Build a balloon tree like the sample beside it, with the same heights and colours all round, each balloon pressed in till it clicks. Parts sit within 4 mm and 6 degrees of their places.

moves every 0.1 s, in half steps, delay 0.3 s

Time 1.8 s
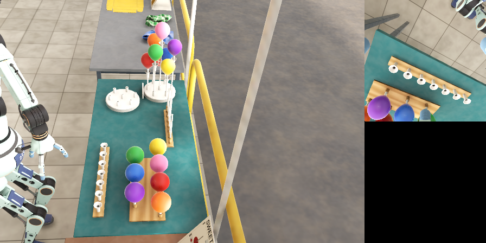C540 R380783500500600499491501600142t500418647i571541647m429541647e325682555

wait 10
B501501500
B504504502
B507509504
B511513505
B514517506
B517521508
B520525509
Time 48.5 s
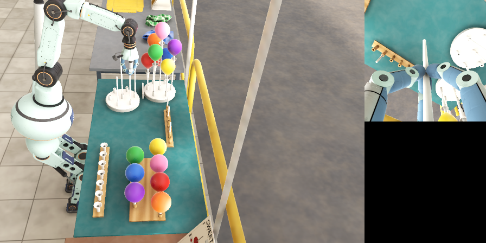C540 R447757648500600499478501598002t500492646i509505646m492504646e359678651

R449484597
R459486599504502502500m514494491
R464488602
R468492604
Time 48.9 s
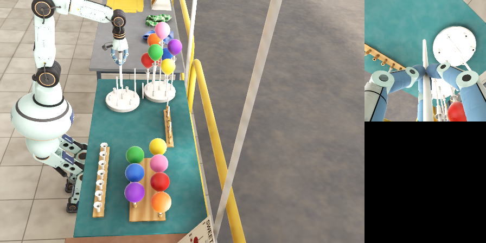C540 R433754667500600499479501598002t500492646i509505646m492504646e348677649

R471498607
R474512604
R475528600
R477548593503502500500
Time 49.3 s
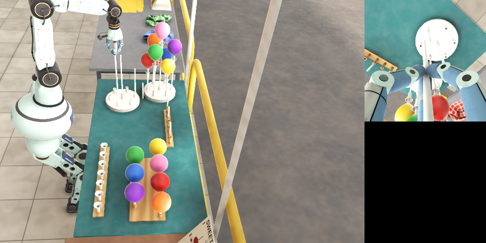C540 R424752689500600500480500598002t500492646i509505646m492505646e350677647

R480566581
R484584567
R488594553
R491600539
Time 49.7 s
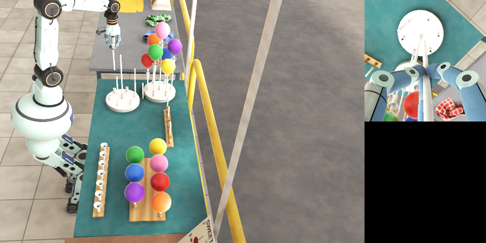C540 R419760710500600501480499598002t500492646i509505646m492505646e358678652

R495604528503502500500
R499600517
R498590510
R498568504
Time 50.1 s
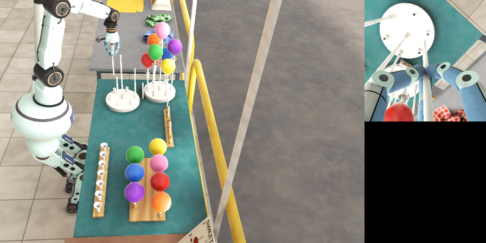C540 R416781720500600501481499598002t500492646i509505646m492505646e366681661

R500542500
R500520500
hold
hold
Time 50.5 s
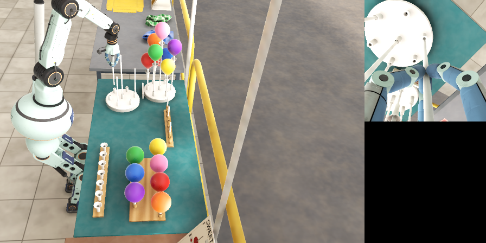C540 R416798722500600502481498598002t500492646i509505646m492505646e371684668

hold
R501508502
R501516502
R501516502
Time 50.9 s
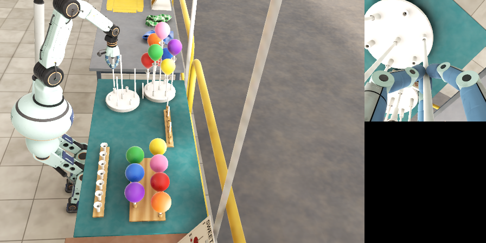C540 R415800722500600502481498598002t500492646i509505646m492505646e372684668

R501514502
R500512500
R500510500
R500506500
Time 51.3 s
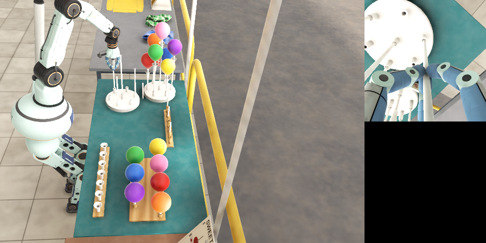C540 R416803722500600502481498598002t500492646i509505646m492505646e373685670

hold
hold
hold
hold
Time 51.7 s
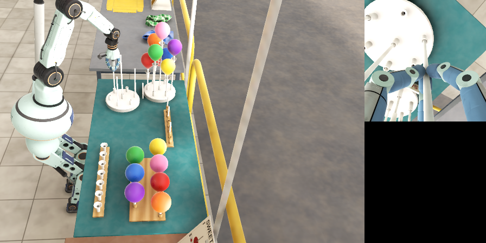C540 R416805722500600502481498598002t500492646i509505646m492505646e374686670

R501514502500500503500
R503528500
R503532500
R500530500
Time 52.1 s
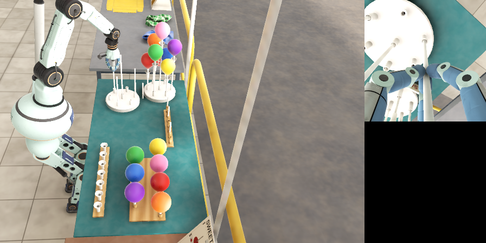C540 R416806722499600502481498598002t500492646i509505646m492505646e375686671

R500520500
R500506500
hold
hold
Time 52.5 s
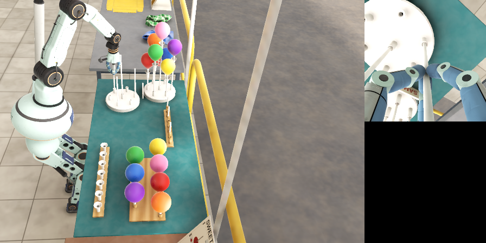C540 R416812723498600502481498598002t500492646i509505646m492505646e378688674

Rt500509495i485493491m513493492
Rt500507497i489495494m510494494
Rt500502499i496498498m504498498
Rt500499500i501500500m499501500
Rt500497500i503501500m498502500
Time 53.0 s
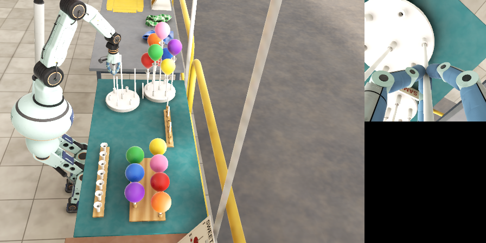C540 R416812723499600502481498598003t500492646i509506646m492504646e377688674

Rt500495500i504502500m496503500
Rt500490500i508505500m491505500
Ri506504500m493504500
Ri504502500
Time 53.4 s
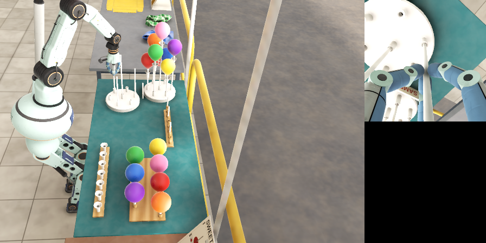C540 R416812723499600502481498598008t500488646i512507647m490506646e377688674

hold
hold
hold
hold
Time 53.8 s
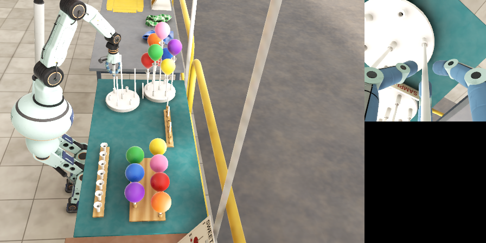C540 R416812723499600502481498598024t500480646i517510647m483510646e377688674

R500480500
R500460500
R500446500
R500438500
R500434500
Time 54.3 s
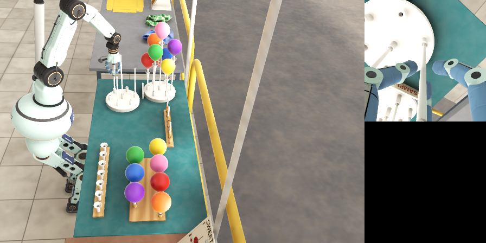C540 R416809723499600502481498598024t500480646i517510647m483510646e375687672

R500432500
R500422500
R502410499
R506400495
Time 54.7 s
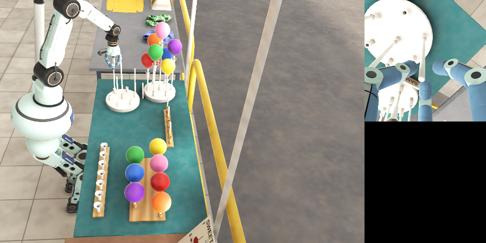C540 R416795722499600502481497598024t500480646i517510647m483510646e370683666

R511396491498498501500
R518398484
R527404477
R538426467499498498500
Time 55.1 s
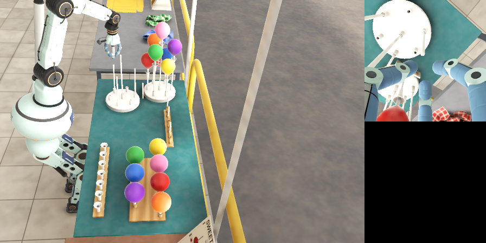C540 R417774722499600502481498598024t500480646i517510647m483510646e364680659

R547456460
R559490449
R568520441
R570544440499498498500
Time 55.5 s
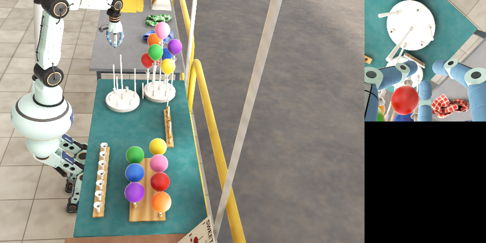C540 R423756715499600502480498598024t500480646i517510647m483510646e362679656

R571558444
R572564449499498498500
R576566453499498498500
R578566459499498498500
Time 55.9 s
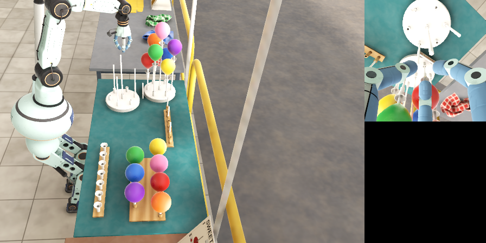C540 R438761703499600502479498598024t500480646i517510647m483510646e368681658

R581566465499498498500
R584568472
R585566479
R588564485499498496500
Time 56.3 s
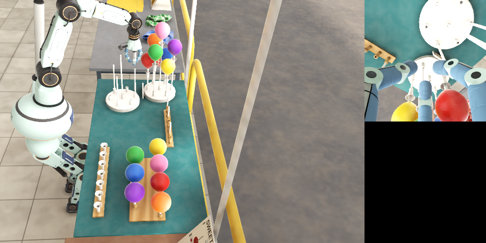C540 R455775693499600501477499597024t500480646i517510647m483510646e382687661

R587564491
R588566495499498498500
R589566500
R589568500500498497500
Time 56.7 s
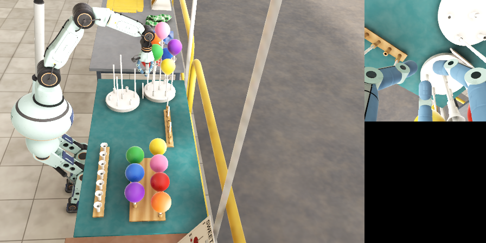C540 R474789688500600500476500597024t500480646i517510647m483510646e399698664

R585572501
R574572503
R559568502
R540556500
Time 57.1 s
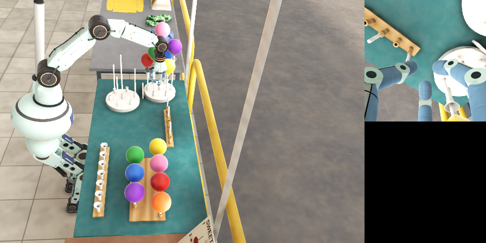C540 R493803687499600500475500597024t500480646i517510647m483510646e416716667

R520540501
R507520502
hold
hold
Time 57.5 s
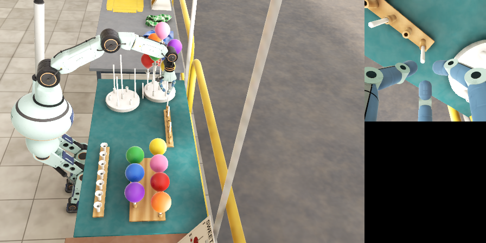C540 R504817687500600500475500597024t500480646i517510647m483510646e424729667

hold
R498518501499498498500
R498538501
R498554501
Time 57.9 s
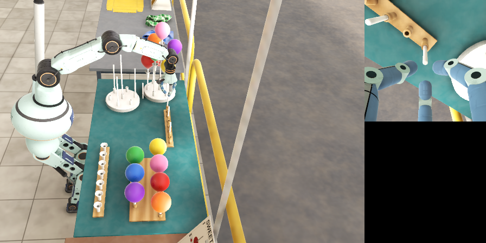C540 R505818687500600500475500597024t500480646i517510647m483510646e424730668

R500560500t500505500i496498500m504498500
R500550500
R500532500i496498500m504498500
R500516500t500505500i495497500m504497500
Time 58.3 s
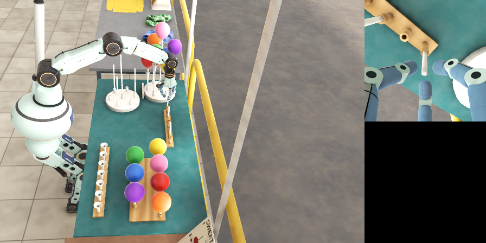C540 R504829688501600499474501597023t500481646i517509647m483510646e426734668

Rm504497500
Rt500504500i495497500m504497500
Rt500505500i495497500m504498500
Ri495497500m505498500
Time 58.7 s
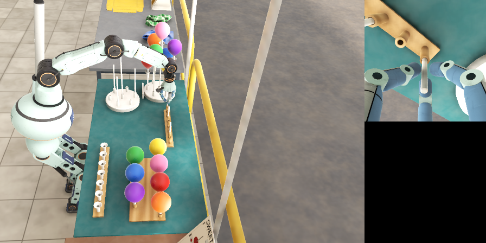C540 R504833688501600499474501597010t500487646i511507647m488507647e427736669

Rt500501500i498499499m501499499
Rt500504498i493496496m506496496
Rt500508495i488493492m511493492
Rt500511494i486492491m514492491
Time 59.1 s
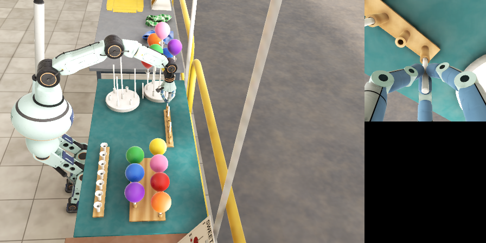C540 R505833688501600500474501597005t500490647i509505648m491505648e427736669

Rt500510494m514493492
hold
hold
R500482500m513493492
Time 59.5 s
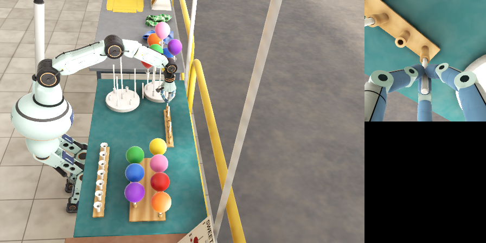C540 R504833688501600500474501597003t500491646i508505647m491504646e427736669

R500462500
R500446500
R500440500
R500446500
R500458500
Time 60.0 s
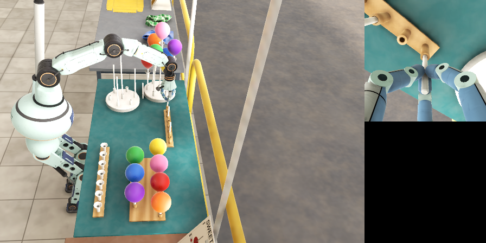C540 R504828688501600500474501597003t500491646i508505647m491504646e425733668

R500478500
hold
hold
R498478501
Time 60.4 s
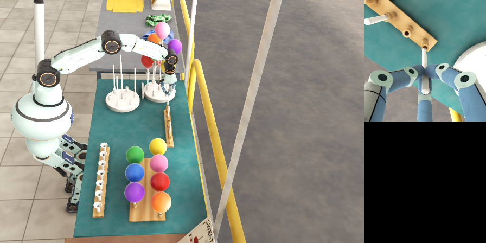C540 R504817688501600500474501597003t500491646i508505647m491504646e423729668

R497454500
R493426501
R486406502
R474396504
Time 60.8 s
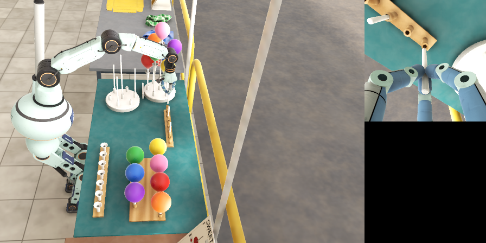C540 R504814688501600500474501597003t500491646i508505647m491504646e422726668

R461398504
R444410506501498502500
R428422509
R411442510
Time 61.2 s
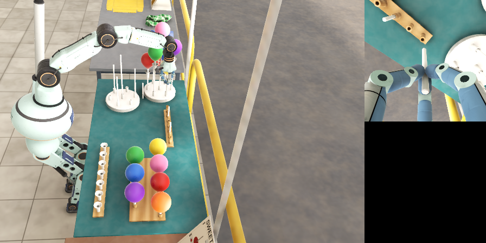C540 R500793688502600500474501597003t500491646i508505647m491504646e415715666

R401460514
R395470522501498502500
R396476532
R402478545
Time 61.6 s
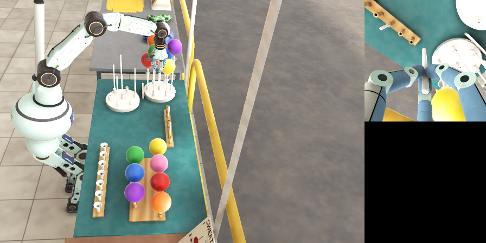C540 R483778690502600500473500596003t500491646i508505647m491504646e398698664

R411476556500498503500
R417478566
R425480575
R435492577
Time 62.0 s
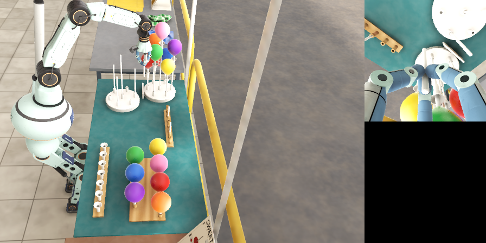C540 R461772698502600501472500596003t500491646i508505647m492504646e382687663

R443508575501498502500
R454538566i487491491m513494492
R462568554
R471590540
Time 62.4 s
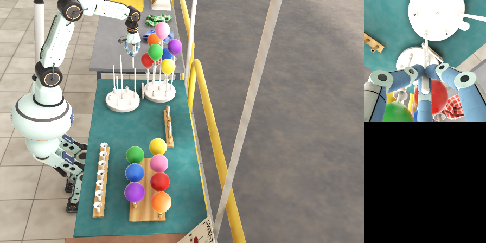C540 R445770714501600501471500596003t500491646i508505647m492504646e376685665

R478600530503498500500
R486608520
R492606512
R495602507501500502500
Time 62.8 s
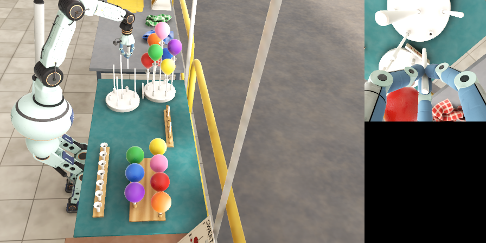C540 R437786725501600501470499596002t500490646i508504646m492504646e379688672

R497592503
R498568501
R498542501
R500520500
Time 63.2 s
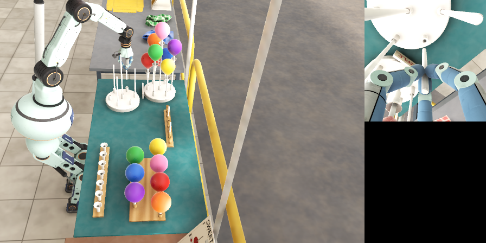C540 R435809728500600502470498595002t500490646i508504646m492504646e386695679

hold
hold
R500500500
hold
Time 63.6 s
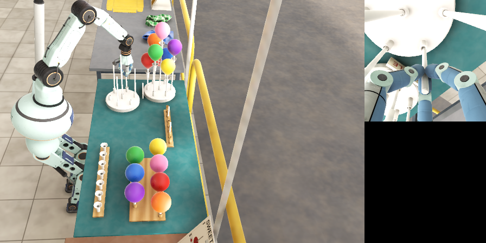C540 R435817728500600502470498595002t500490646i508504646m492504646e389697681

R501504502
R501508502
R503512500
R502512499
R500512500
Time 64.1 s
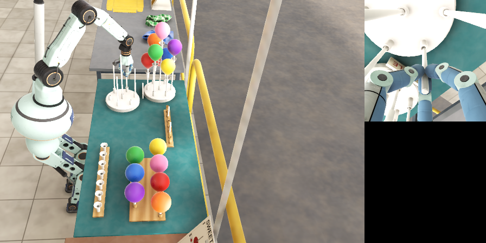C540 R435818729500600502470498595002t500490646i508504646m492504646e389697682

R500510500
R500506500
hold
hold
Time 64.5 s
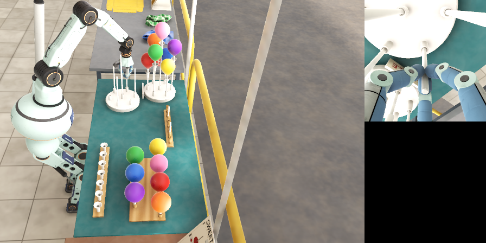C540 R435820728500600502470498595002t500490646i508504646m492504646e390699682

R501514502498500501500
R503528503497500503500
R503534503i487492491m512494493
R501530502
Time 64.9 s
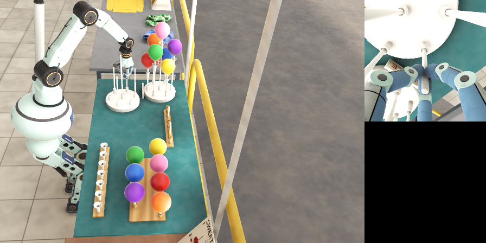C540 R435822728500600502470498595002t500490646i508504646m492504646e391699683

R499518498
hold
hold
hold
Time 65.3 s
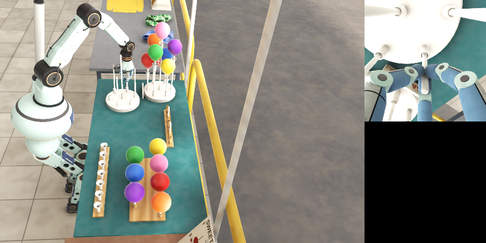C540 R436828729499600501470499595002t500490646i508504646m492504646e394703686

Rt500505498i493496496m506497497
Rt500499500i499500500m501500500
Rt500498500i502501500m498501500
Rt500496500i504502500m497502500
Rt500491500i509505500m492505500
Ri509505500m492505500
Rt500495500i506504500m495504500
hold
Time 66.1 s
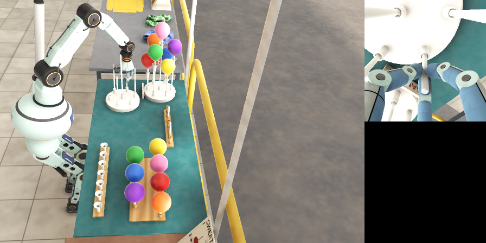C540 R436828729499600501470499595009t500487646i510506647m489506646e394703686

hold
hold
hold
hold
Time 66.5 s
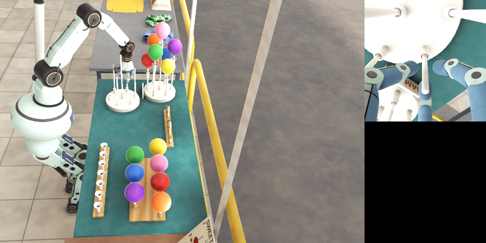C540 R436828729499600501470499595024t500480646i518510647m483510646e394703686

hold
hold
hold
hold
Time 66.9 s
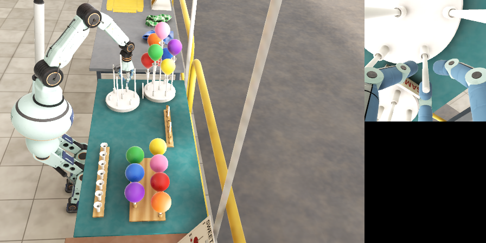C540 R436828729499600501470499595024t500480646i518510647m483510646e394703686

hold
hold
hold
R500480500
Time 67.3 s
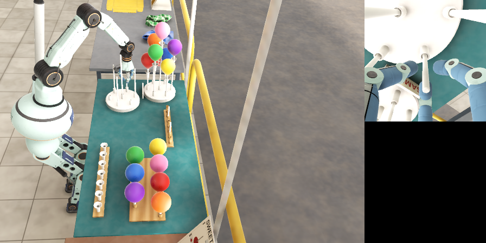C540 R436828729499600501470499595024t500480646i518510647m483510646e394703686

R500458500
R498442501
R498432501
R500416500
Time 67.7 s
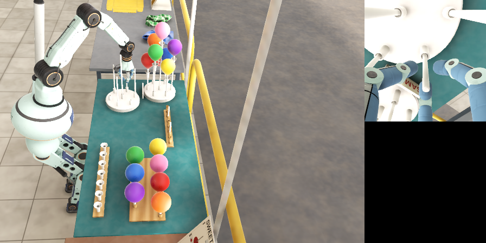C540 R436825729499600501470499595024t500480646i518510647m483510646e392700684

R500402500
R501390502
R500388500
R500392500
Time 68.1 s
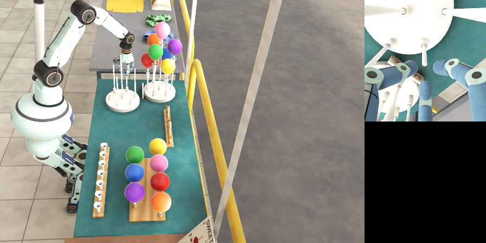C540 R436808729499600501470499595024t500480646i518510647m483510646e385693678

R500392500
R500390500
R500390500
R502398496500496500500
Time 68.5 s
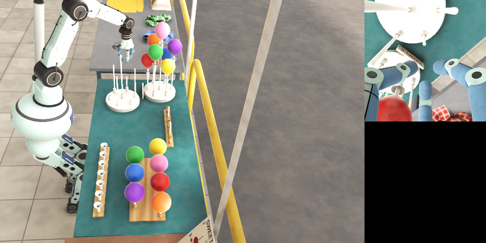C540 R435784729499600501470499595024t500480646i518510647m483510646e378687671

R508412488500494500500
R519444467500494500500
R530482445500490500500
R538518428501486502500
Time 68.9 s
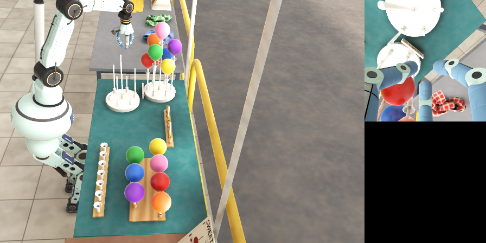C540 R436760728500600501468499595024t500480646i518510647m483510646e373685667

R545542417503484500500
R546554416502482499500
R545556417502480499500
R547560420503480497500
